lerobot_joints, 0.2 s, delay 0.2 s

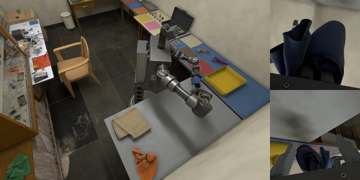R joints 97 53 -122 118 -25 8 68, 462 -182 914, 7 67 -74, -99 11 0, 77. L joints 40 16 -45 85 -54 20 34, 493 -76 943, -11 -99 -6, 99 -11 -2, 8. Torso joints 733. Base. Camera -115 -977 2038, -3 56 -83, 100 7 1
{"right_j1.pos": 97.0, "right_j2.pos": 52.8, "right_j3.pos": -122.4, "right_j4.pos": 118.2, "right_j5.pos": -25.0, "right_j6.pos": 7.7, "right_j7.pos": 68.1, "right_grip.pos": 70, "left_j1.pos": 40.0, "left_j2.pos": 15.9, "left_j3.pos": -44.6, "left_j4.pos": 84.8, "left_j5.pos": -54.2, "left_j6.pos": 20.4, "left_j7.pos": 34.4, "left_grip.pos": 7, "t1.pos": 733.1, "forward.pos": 0.0, "left.pos": 0.0, "turn_left.pos": 0.0}

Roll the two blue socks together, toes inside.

{"right_j1.pos": 92.6, "right_j2.pos": 56.1, "right_j3.pos": -121.6, "right_j4.pos": 116.8, "right_j5.pos": -19.1, "right_j6.pos": 11.2, "right_j7.pos": 63.6, "right_grip.pos": 70, "left_j1.pos": 41.0, "left_j2.pos": 16.9, "left_j3.pos": -47.4, "left_j4.pos": 85.2, "left_j5.pos": -50.7, "left_j6.pos": 22.4, "left_j7.pos": 18.8, "left_grip.pos": 8, "t1.pos": 733.1, "forward.pos": 0.0, "left.pos": 0.0, "turn_left.pos": 0.0}
